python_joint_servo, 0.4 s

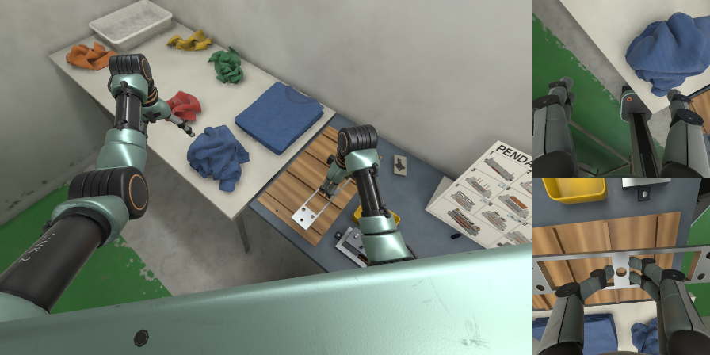R joints 6 7 104 8 -110 -126, 444 -262 136, -2 2 -100, -62 78 3, 17, tips 0 -17 145, 12 16 146, -12 17 146. L joints 50 0 50 0 -100 90, 661 241 215, -1 0 -100, 0 -100 0, 126, tips 0 75 145, 12 -74 147, -12 -74 147. Torso joints 862. Base. Camera 131 -4 806, 49 -7 -87, -14 -99 0
right.servo_j([0.097, 0.116, 1.810, 0.144, -1.916, -2.207])
right.gripper.move(0.017)
right.move_thumb(0.000, -0.017, 0.145)
right.move_index(0.012, 0.016, 0.146)
right.move_middle(-0.012, 0.017, 0.146)
left.servo_j([0.877, 0.000, 0.873, 0.000, -1.747, 1.572])
left.gripper.move(0.126)
left.move_thumb(0.000, 0.075, 0.145)
left.move_index(0.012, -0.074, 0.147)
left.move_middle(-0.012, -0.074, 0.147)
torso.move(0.862)
base.move(0.000, 0.000, 0.000)

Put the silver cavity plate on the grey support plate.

right.servo_j([0.105, 0.110, 1.802, 0.136, -1.918, -2.209])
right.gripper.move(0.002)
right.move_thumb(0.000, 0.010, 0.130)
right.move_index(0.012, -0.007, 0.136)
right.move_middle(-0.012, -0.006, 0.136)
left.servo_j([0.891, 0.002, 0.838, 0.002, -1.729, 1.570])
base.move(-0.092, -0.054, -0.094)
